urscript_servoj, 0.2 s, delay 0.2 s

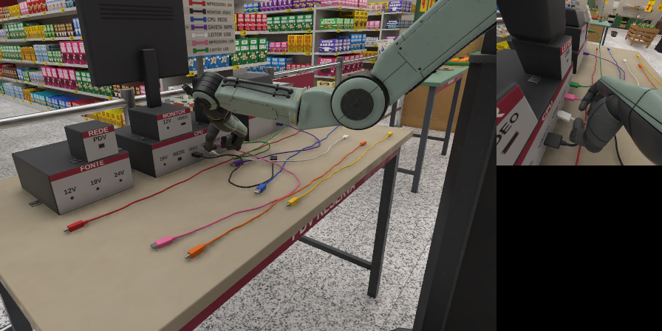R joints 77 36 60 -40 -85 118, 96 -709 41, 1 -46 -89, -99 10 -7, 8, tips 22 37 128, 24 77 131, 8 52 89, -13 49 80. Torso joints 653. Base. Camera 760 -28 365, -71 -60 -37, -64 77 -3
servoj([1.3443, 0.6314, 1.0553, -0.6990, -1.4894, 2.0660])
rq_move(236)
set_thumb([0.022, 0.037, 0.128])
set_index([0.024, 0.077, 0.131])
set_middle([0.008, 0.052, 0.089])
set_ring([-0.013, 0.049, 0.080])
set_torso([0.653])
set_base([0.000, 0.000, 0.0000])

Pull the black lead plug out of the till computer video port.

servoj([1.3485, 0.6703, 0.9195, -0.7061, -1.4079, 2.1313])
rq_move(237)
set_thumb([0.022, 0.036, 0.129])
set_index([0.024, 0.076, 0.131])
set_ring([-0.013, 0.049, 0.079])
set_base([0.000, 0.000, -0.0001])
